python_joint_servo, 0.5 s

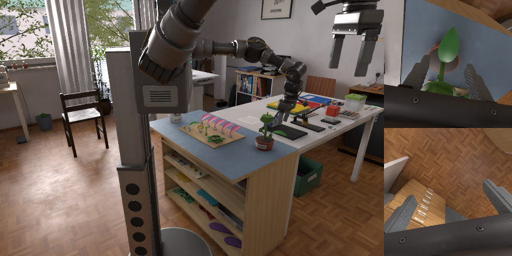R joints 145 28 -139 87 -77 47 134, 531 -345 590, 0 0 -100, 0 100 0, 110. L joints 90 17 -126 53 -70 20 -97, 618 324 202, -12 12 -99, -71 -71 0, 57. Torso joints 861. Base. Camera 196 -957 681, -6 92 -38, 100 5 -2
right.servo_j([2.527, 0.483, -2.428, 1.523, -1.345, 0.822, 2.338])
right.gripper.move(0.110)
left.servo_j([1.568, 0.305, -2.198, 0.925, -1.224, 0.343, -1.700])
left.gripper.move(0.057)
torso.move(0.861)
base.move(0.000, 0.000, 0.000)

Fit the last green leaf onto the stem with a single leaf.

right.servo_j([2.528, 0.482, -2.427, 1.525, -1.345, 0.821, 2.339])
left.servo_j([1.707, 0.463, -2.153, 1.219, -1.300, 0.310, -1.506])
base.move(0.000, 0.000, 0.001)
